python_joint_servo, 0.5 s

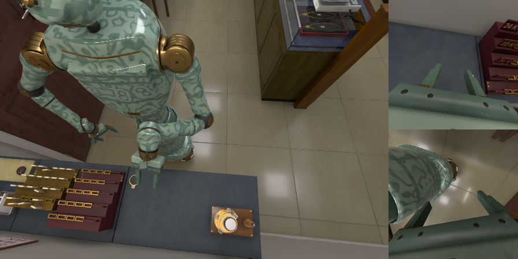R joints 6 55 -73 85 -138 31 0, 127 -320 546, -10 23 -97, 48 -84 -25, 110. L joints 23 20 -35 133 40 -113 -109, 467 122 945, 71 -13 -69, -17 -99 1, 56. Torso joints 327. Base. Camera 539 338 1650, -40 -6 -92, -6 100 -4
right.servo_j([0.103, 0.955, -1.271, 1.482, -2.416, 0.541, 0.000])
right.gripper.move(0.110)
left.servo_j([0.401, 0.350, -0.616, 2.320, 0.698, -1.979, -1.906])
left.gripper.move(0.056)
torso.move(0.327)
base.move(0.000, 0.000, 0.000)

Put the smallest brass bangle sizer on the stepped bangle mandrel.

right.servo_j([0.103, 0.956, -1.270, 1.483, -2.417, 0.542, 0.001])
left.servo_j([0.396, 0.252, -0.840, 2.189, 0.477, -1.835, -1.910])
